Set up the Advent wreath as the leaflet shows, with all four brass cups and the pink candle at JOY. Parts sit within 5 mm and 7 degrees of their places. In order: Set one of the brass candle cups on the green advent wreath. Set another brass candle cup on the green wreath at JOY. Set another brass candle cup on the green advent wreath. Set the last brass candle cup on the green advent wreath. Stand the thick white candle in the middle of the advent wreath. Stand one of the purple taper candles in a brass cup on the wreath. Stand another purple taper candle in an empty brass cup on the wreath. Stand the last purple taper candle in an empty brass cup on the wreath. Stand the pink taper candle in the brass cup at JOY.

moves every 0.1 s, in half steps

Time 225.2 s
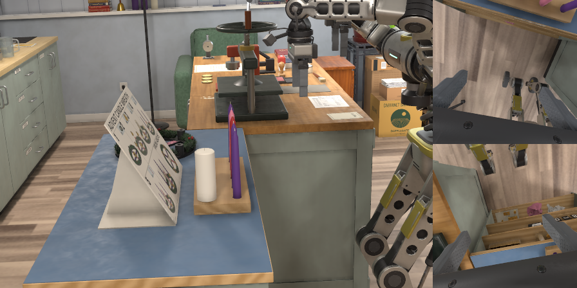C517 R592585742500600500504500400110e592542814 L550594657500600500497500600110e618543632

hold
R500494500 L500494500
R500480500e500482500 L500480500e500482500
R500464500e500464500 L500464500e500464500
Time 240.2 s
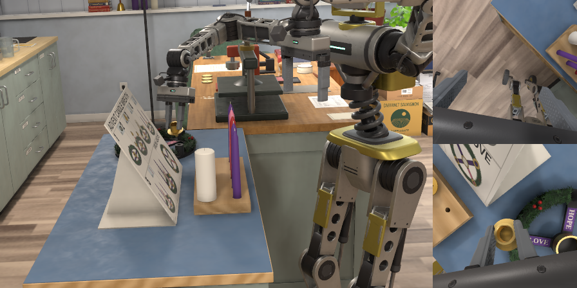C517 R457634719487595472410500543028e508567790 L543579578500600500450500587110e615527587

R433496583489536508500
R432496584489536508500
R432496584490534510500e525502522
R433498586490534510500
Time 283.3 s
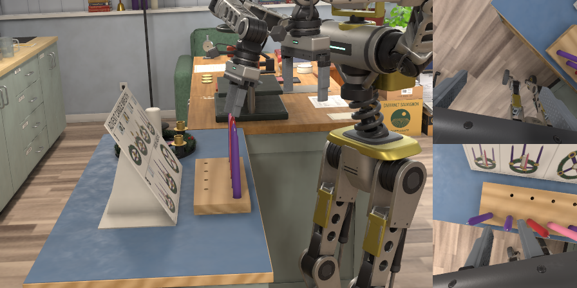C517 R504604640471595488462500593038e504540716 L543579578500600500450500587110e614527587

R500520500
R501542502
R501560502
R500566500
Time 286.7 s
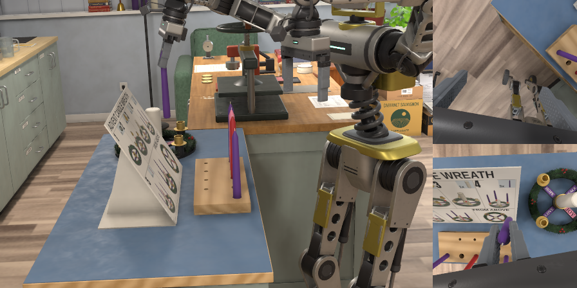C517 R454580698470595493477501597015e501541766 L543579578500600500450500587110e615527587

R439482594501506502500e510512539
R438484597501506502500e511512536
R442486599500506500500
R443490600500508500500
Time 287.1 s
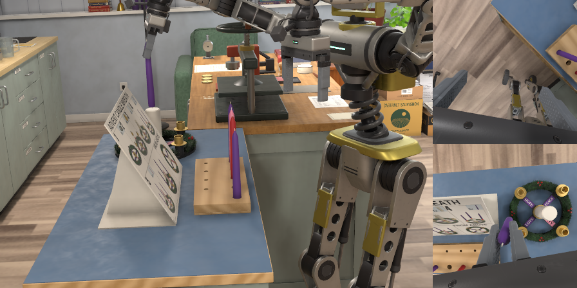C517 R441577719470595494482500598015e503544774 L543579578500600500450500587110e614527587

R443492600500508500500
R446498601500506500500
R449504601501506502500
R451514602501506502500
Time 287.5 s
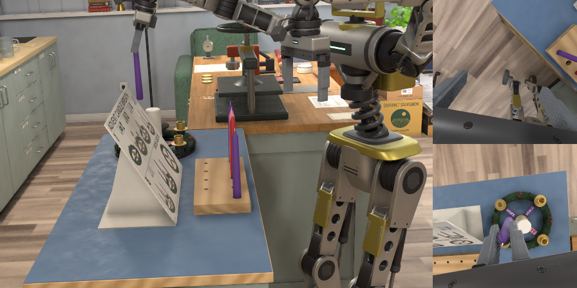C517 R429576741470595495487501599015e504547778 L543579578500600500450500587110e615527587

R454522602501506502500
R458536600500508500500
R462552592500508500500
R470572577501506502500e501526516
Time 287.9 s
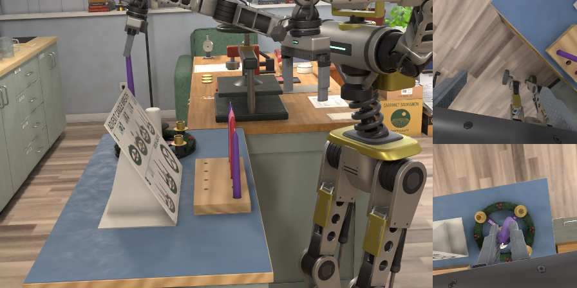C517 R420584762470595497492501600015e504552780 L543579578500600500450500587110e615527587

R479584558501506502500e500526517
R490580534500506500500
R496564515500504500500
R499534503
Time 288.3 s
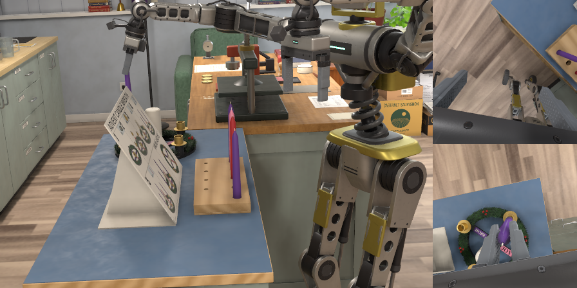C517 R417600770469595498496500600015e504557784 L543579578500600500450500587110e615527587

R500510500
hold
hold
hold
R501512502498500501500
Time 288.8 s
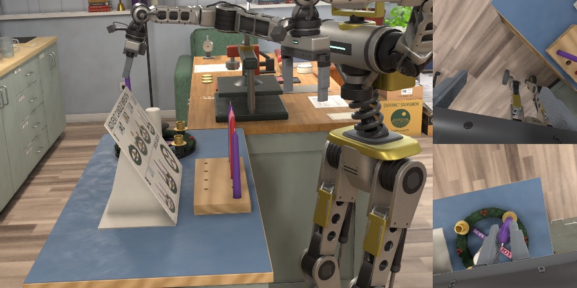C517 R417602770469595498496500600015e504558784 L543579578500600500450500587110e614527587

R502524503
R501532504497500499500
R500534500
R499532498
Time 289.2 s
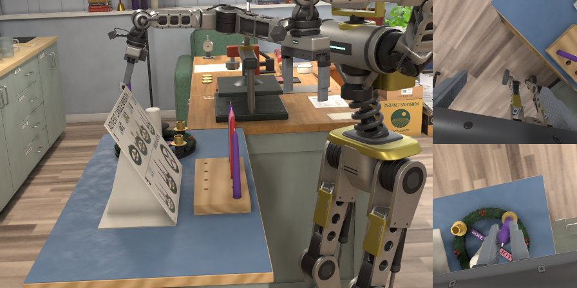C517 R417608771469595497496502600015e505560785 L543579578500600500450500587110e614527587

R502528499
R500516500
R500506500
hold
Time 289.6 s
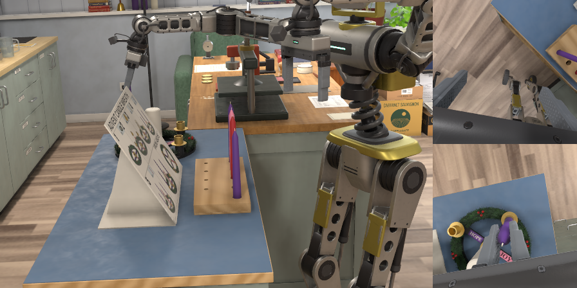C517 R417612771469595497496501600015e505562786 L543579578500600500450500587110e614527587

hold
R500502500498500501523
hold
hold
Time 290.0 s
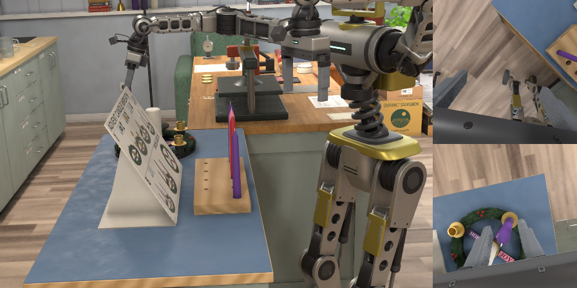C517 R417612771468595497496502600038e505562786 L543579578500600500450500587110e614527587

R500500500500500500500
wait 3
R500500500
R500490500
R500468500
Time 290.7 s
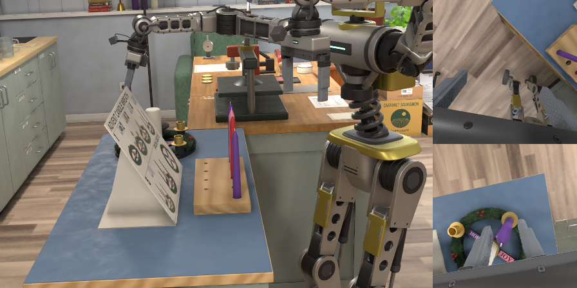C517 R417611771469595497496502600038e505561786 L543579578500600500450500587110e614527587

R500442500
R502420499500502500500
R514416488500504500500
R533430470500506500500
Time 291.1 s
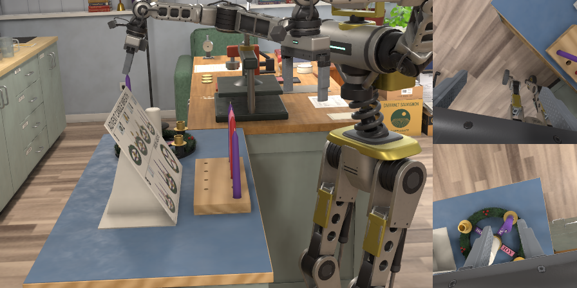C517 R418596770468595497497502600038e505557785 L543579578500600500450500587110e614527587

R553450451502506499500
R569468438502508499500
R577484429500510500500e522498528
R581494427500510500500e523498526
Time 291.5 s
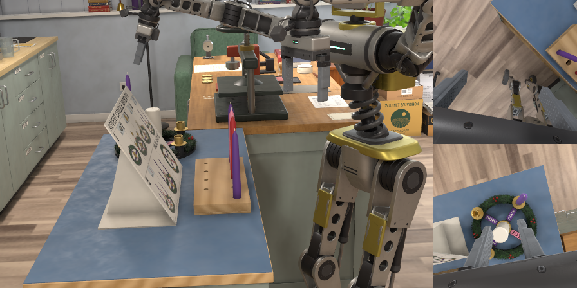C517 R432588758468595500503501600038e510556791 L543579578500600500450500587110e614527587

R581500427499508498500
R581504427499508498500
R580508425501508497500
R580508425501510497500
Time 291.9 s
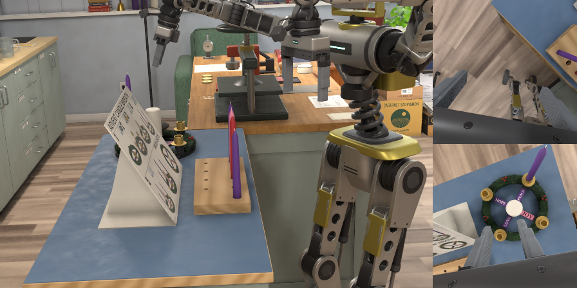C517 R449588742468595502509501600038e512556793 L543579578500600500450500587110e614527587

R581512424499510498500
R582512426499508498500
R581514427501508497500e486474473
R579516428501508497500
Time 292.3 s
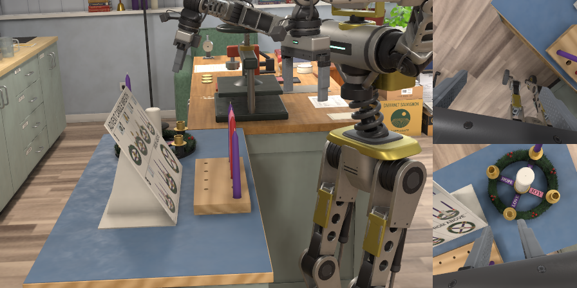C517 R466591727469595505516500599038e510553790 L543579578500600500450500587110e614527587

R579516428499508498500
R581518427499510498500
R578520426499510498500
R578522426500508500500e476462431
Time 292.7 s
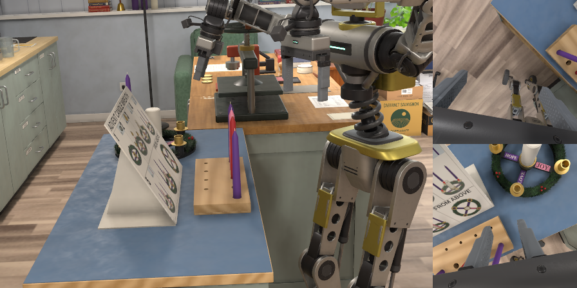C517 R483594711469595507522500597038e505547779 L543579578500600500450500587110e614527587

R577524429500508500500e479462424
R577526432499510498500e481466416
R568530440499508498500
R548532454499506498500
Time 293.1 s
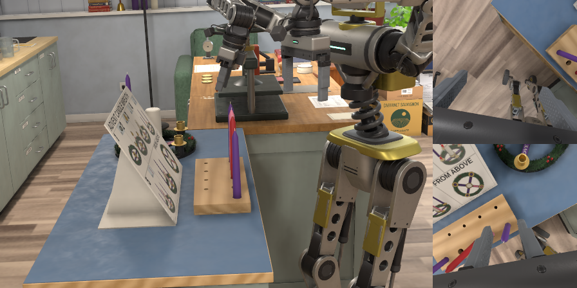C517 R499600697470595509528500596038e501539762 L543579578500600500450500587110e614527587

R529528472
R512514489499502498500
hold
hold
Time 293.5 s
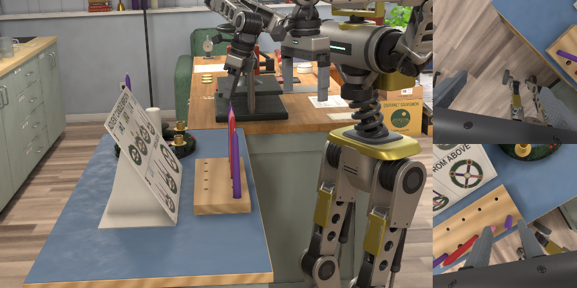C517 R503604693471595509530500595038e500539757 L543579578500600500450500587110e614527587

hold
R500520500
R500542500
R498560501
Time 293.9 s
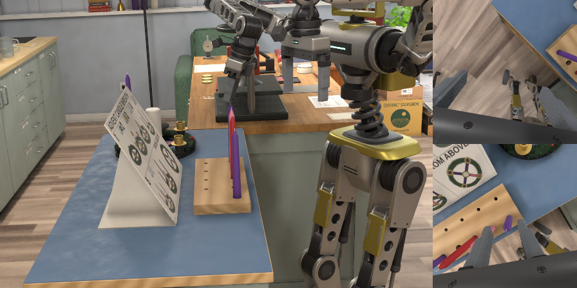C517 R503608693471595509530500595038e499541756 L543579578500600500450500587110e615527587

R498564501
R500560500
R502550499
R502530499
